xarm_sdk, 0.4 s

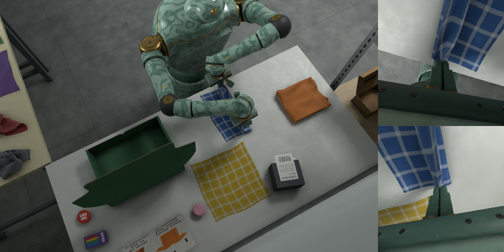R 610 -22 888, 2 16 -99, 0 99 16, 1. L 384 -16 882, 0 17 -99, 0 -99 -17, 2. Base. Camera 1005 -433 2210, -35 13 -93, 46 89 -5
right.set_servo_cartesian([610.4, -21.5, 887.9, 170.6, 0.9, 179.6])
right.set_gripper_position(11)
left.set_servo_cartesian([384.3, -16.2, 882.4, -170.1, 0.2, -0.1])
left.set_gripper_position(16)
base.move(0.0, 0.0, 0.0)

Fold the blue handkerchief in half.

right.set_servo_cartesian([609.7, -52.4, 866.8, 166.7, 0.9, 179.6])
right.set_gripper_position(0)
left.set_servo_cartesian([384.5, -43.8, 863.7, -165.9, 0.1, -0.1])
left.set_gripper_position(0)
